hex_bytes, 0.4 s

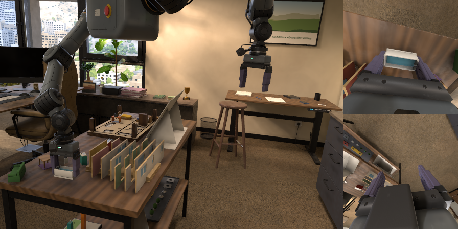R 331 142 1052, 0 100 0, 63 0 -78, 94. L -382 491 940, 0 100 0, -98 0 22, 79. Base. Camera 544, 1 25 97, 100 -5 0

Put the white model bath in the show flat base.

8008008008008008000007FD7FE7C5800800800428800800800
